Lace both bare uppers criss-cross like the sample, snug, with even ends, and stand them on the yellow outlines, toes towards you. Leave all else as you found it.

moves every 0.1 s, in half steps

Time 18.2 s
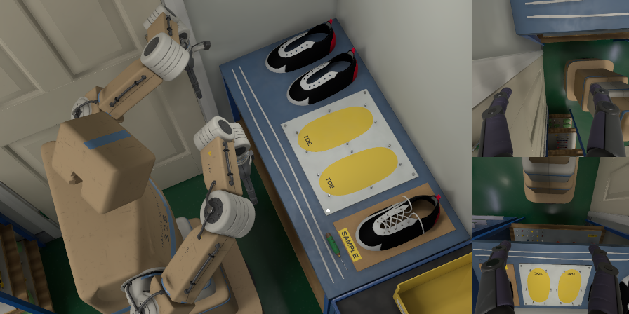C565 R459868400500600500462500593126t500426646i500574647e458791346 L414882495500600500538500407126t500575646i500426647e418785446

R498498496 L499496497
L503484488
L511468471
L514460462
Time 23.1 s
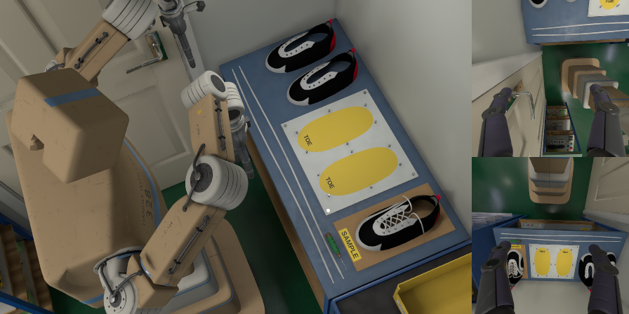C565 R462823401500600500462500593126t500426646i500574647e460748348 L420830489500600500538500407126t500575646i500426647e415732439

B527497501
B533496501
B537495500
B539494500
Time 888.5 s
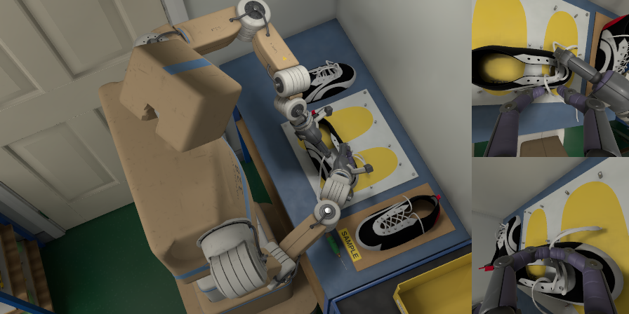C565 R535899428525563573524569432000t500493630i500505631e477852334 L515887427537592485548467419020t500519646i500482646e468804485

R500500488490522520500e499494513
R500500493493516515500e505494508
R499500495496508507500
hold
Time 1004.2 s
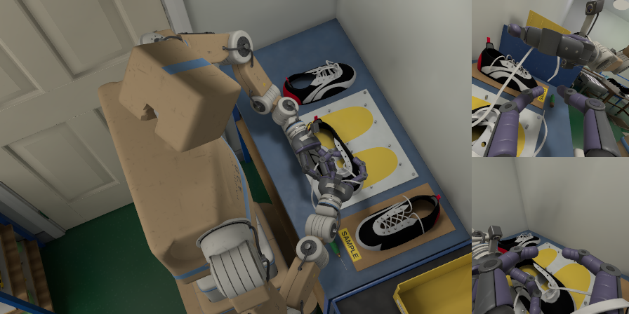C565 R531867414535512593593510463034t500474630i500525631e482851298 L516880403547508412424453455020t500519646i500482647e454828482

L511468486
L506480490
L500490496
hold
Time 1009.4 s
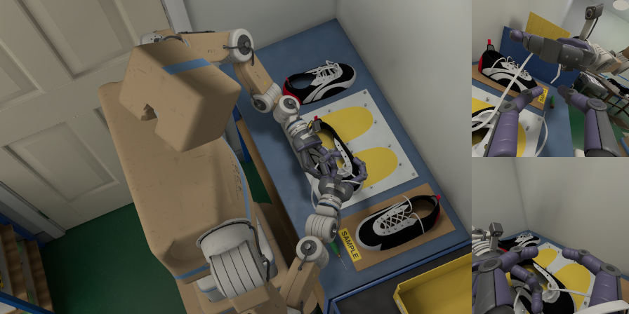C565 R531867414535512593593510463034t500474630i500525631e482851298 L516880405547508412424453455022t500520645i500481647e454828482

hold
Lt500499501
hold
hold
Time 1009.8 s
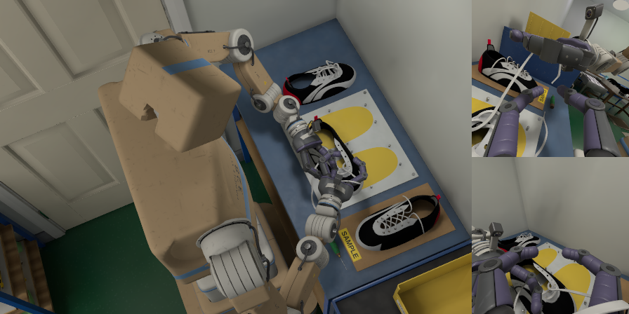C565 R531867414535512593593510463034t500474630i500525631e482851298 L516880405547508412424453455021t500519646i500481647e454828482

hold
R497502498493498503500 L497504498491500495500
R496506495484498507500 L496510500484500492500
R494510494475498510500 L493510500487500494500
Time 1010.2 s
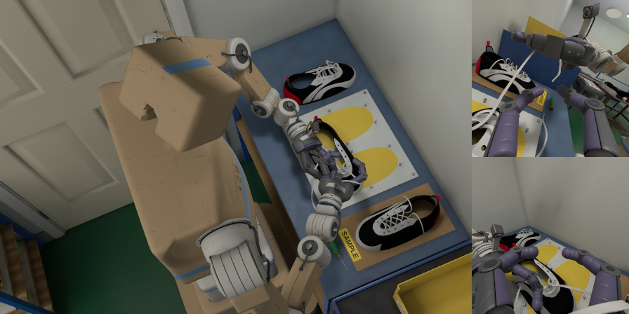C565 R530868414534519592593511464034t500474630i500525631e483851298 L516882405547500412422453459021t500519646i500482647e451833478

R494512494473498514500 L496502500495500497500
R494510494474498512500
R496508495478498510500
R498504496487498506500
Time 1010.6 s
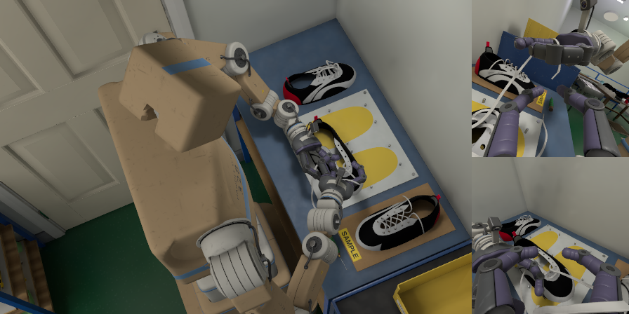C565 R529871413531537588592512463034t500474630i500525631e487849298 L516882405547499412422453459021t500519646i500482647e450836476

R497500498
hold
hold
hold
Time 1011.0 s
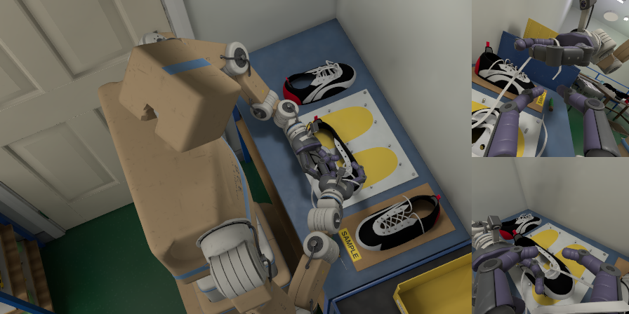C565 R529871413530538588592512463034t500474630i500525631e488849298 L516882405547499412422453459021t500519646i500482647e450835476

hold
hold
hold
L500488496503500499500
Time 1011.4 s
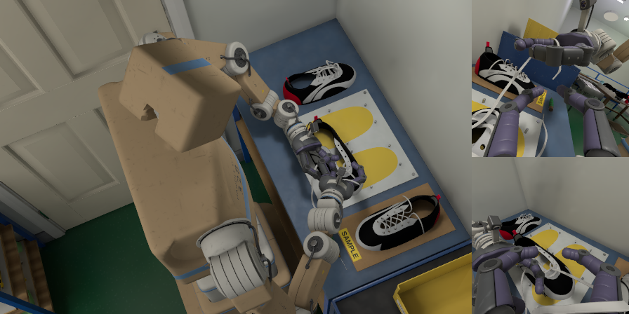C565 R529871413530538588592512463034t500474630i500525631e488849298 L516882405547499412422453459021t500519646i500482647e450835476

L500476493504500500500
L502468492506500501500
L502466492506500501500e526460523
L503470488506500501500e527464514
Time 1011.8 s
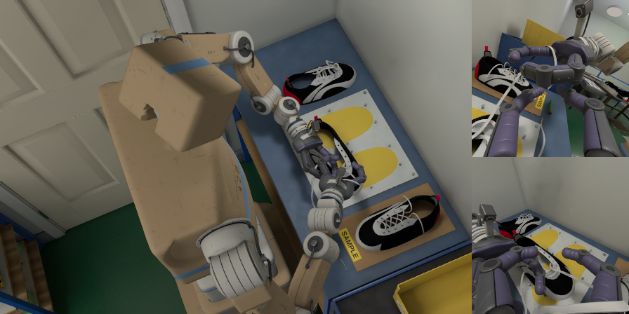C565 R529871413530538588592512463034t500474630i500525631e488849298 L517877403547503412422454457021t500519646i500482647e454829481

L505474484504500500500
L507482481504500500500
L508488479
L505494484502500501500
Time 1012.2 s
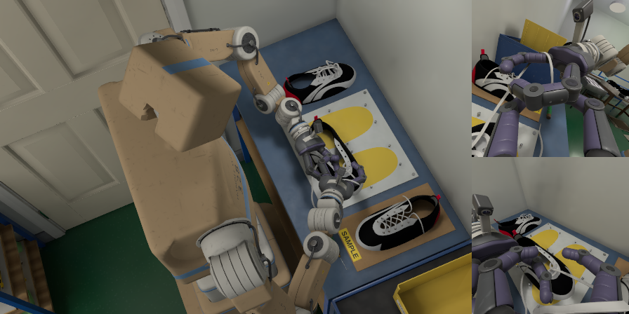C565 R529871413530538588592512463034t500474630i500525631e488849298 L518873399547505412423455456021t500519646i500482647e458825481

L501496494
hold
hold
hold
Lt500494500i500506500
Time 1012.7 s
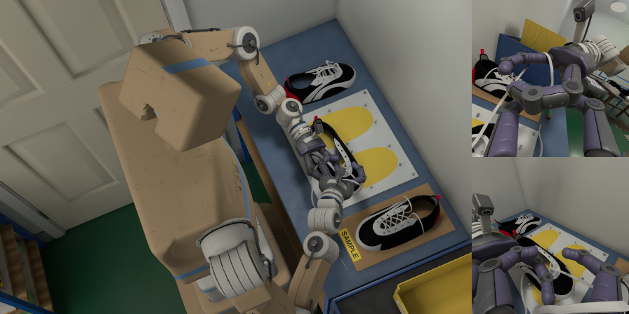C565 R529871413530538588592512463034t500474630i500525631e488849298 L519873399547506412423455455020t500518646i500482647e458824481

hold
L498498499t500494500i500506500
Lt500494500i500506500
Lt500494500i500506500
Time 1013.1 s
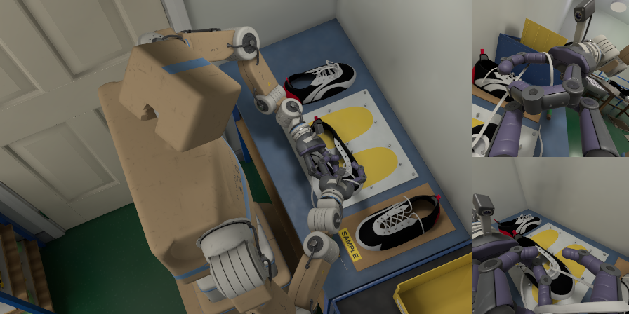C565 R529871413530538588592512463034t500474630i500525631e488849298 L519873399547506412423455455005t500510647i500489647e458824481

Lt500494500i500506500
Lt500494499i500506499
Lt500493499i500507499
Li500507499
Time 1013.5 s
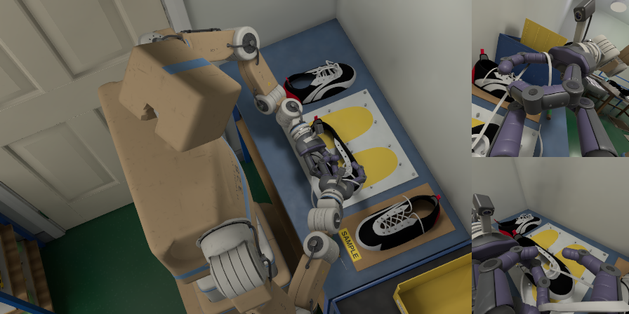C565 R529871413530538588592512463034t500474630i500525631e488849298 L519873399547506412423455455000t500506647i500491648e458824481

Lt500495498i500507497
Lt500488494i500519491
Lt500481490i500527485
Lt500480489i500529483
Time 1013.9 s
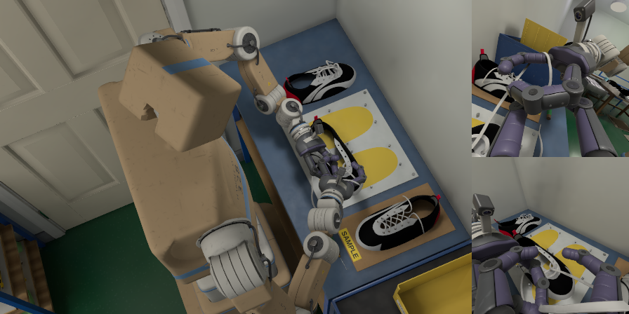C565 R529871413530538588592512463034t500474630i500525631e488849298 L519873399547506412423455455000t500504646i500494647e458824481

hold
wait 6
L496504502
L494510506502500501500
R497500501501500498500 L494516510503500502500
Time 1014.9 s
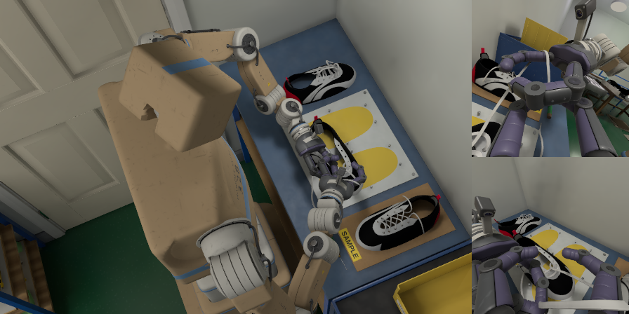C565 R529871413530538588592512463034t500474630i500525631e488849298 L519875399547506412423455455000t500504646i500493647e458825481

R499500502504500498500 L492522514502500504500
R497504505512500496500 L491526515502500504500
R496506507519500493500 L492524516505500503500
R495510509522500490500 L494522517505500503500
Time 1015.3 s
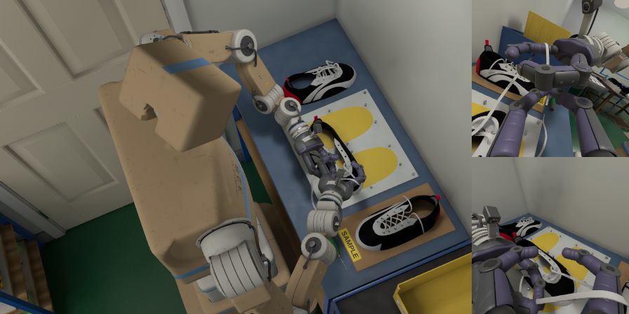C565 R529872414531530590592512464034t500474630i500525631e485850298 L517880403547510412424454454000t500504646i500493647e456827481

R495512509526500488500 L493520519505500503500
R494512510529500487500 L495516520504500505500
R495510511529500487500 L498510522506500506500
R495510509525500490500 L502506524507500504500
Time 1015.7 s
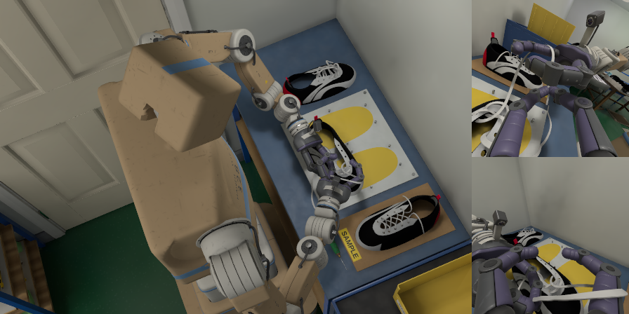C565 R529875416533510594594511466034t500474630i500525631e481852302 L517884407547514413425453453000t500504646i500493647e455827482

R496508507520500491500 L500504526507500504500
R497504505513500494500 L501502529507500504500
R498500503509500496500 L503498530507500504500
L504496528506500506500
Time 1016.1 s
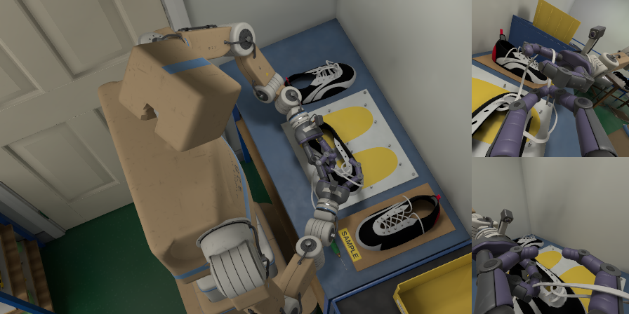C565 R528876418533498594594510468034t500474630i500525631e480852305 L518885413546520414427453450000t500504646i500493647e455824485

L505494526505500508500
L508490526502498508500
L512486526499498509500
L514484527496498510500
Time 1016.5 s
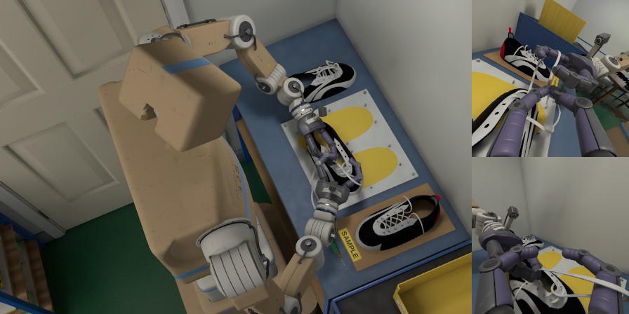C565 R528876418533498594594510468034t500474630i500525631e480852306 L520884419546524414430450449000t500504646i500493647e456820488

L516482528496498510500
L517480527495498511500
L518476525494496510500
L516472519491496511500
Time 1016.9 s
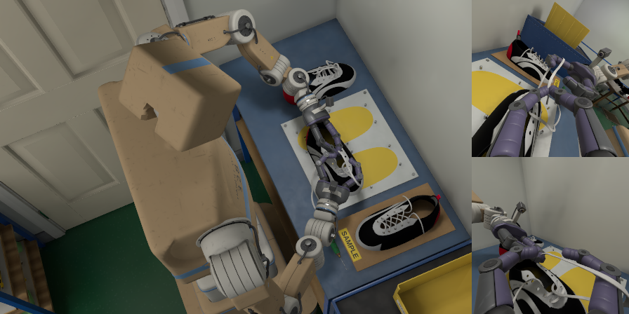C565 R528876418533498594594510468034t500474630i500525631e480852306 L524881425545524414435443449000t500504646i500493647e456818490

L515466514490496513500
L513460506487496513500
L509456496486496515500
L507452493483496516500
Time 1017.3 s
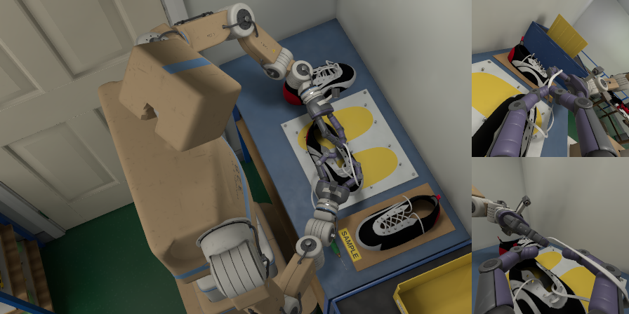C565 R528876418533498594594510468034t500474630i500525631e480852306 L527873426546522414443433453000t500504646i500493647e456814493

L507448488482496517500
L510450483482494517500
L514452478483494520500
L519460472483494525500
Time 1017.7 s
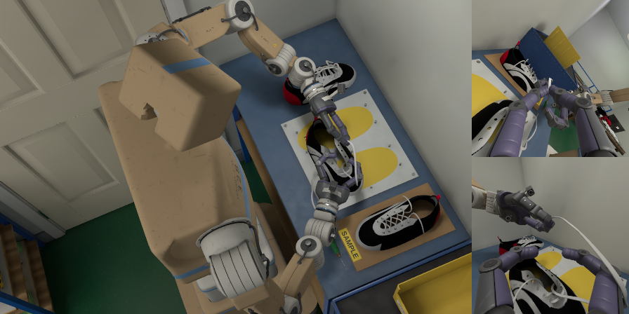C565 R528876418533498594594510468034t500474630i500525631e480852306 L529864423546517413455420460000t500504646i500493647e456810495

L527464467483494527500
L531470460483494532500
L534472455485494536500
L535478454486494534500
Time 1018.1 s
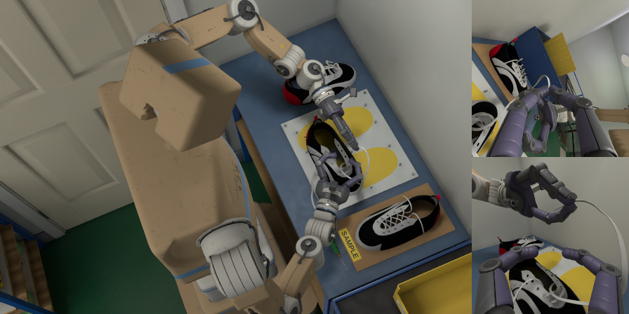C565 R528876418533498594594510468034t500474630i500525631e480852306 L535858416546518413475408468000t500504646i500493647e460808492

L536480452487494532500
L533486450489494529500
L531488446492494525500
L530492443493494524500
